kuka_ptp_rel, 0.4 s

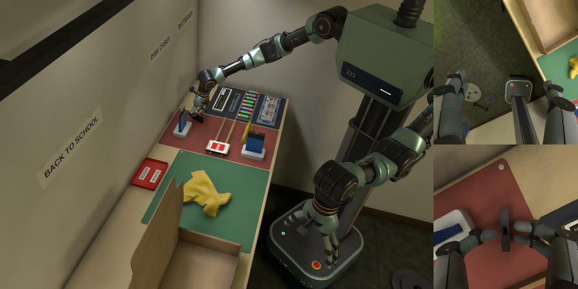R joints -4 49 65 40 -63 154, 363 -658 31, 4 -24 -97, -98 -20 1, 24, tips 0 -21 130, 12 20 130, -12 20 130. L joints 57 0 58 0 -115 90, 656 237 318, 0 0 -100, 0 -100 0, 126, tips 0 75 145, 12 -74 147, -12 -74 147. Torso joints 849. Base. Camera 1181 445 1090, -49 -56 -67, -78 62 6

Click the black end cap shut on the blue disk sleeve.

R: PTP_REL {A1 2.12, A2 -2.34, A3 -3.83, A4 -1.89, A5 1.71, A6 -1.94}
R: GRIP(24.2)
L: PTP_REL {A1 -0.08, A2 0.01, A3 0.19, A4 0.01, A5 -0.09, A6 0.00}
